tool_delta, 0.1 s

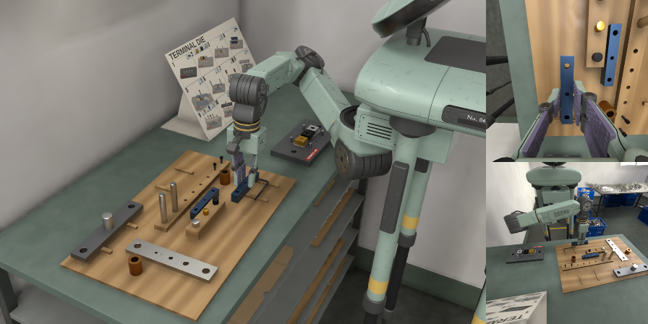R 12 761 1105, -1 100 -1, -89 0 46, 20. Base. Camera 1707, 0 54 84, 100 -1 0

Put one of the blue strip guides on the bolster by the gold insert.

R445502494500500501489 B500500500
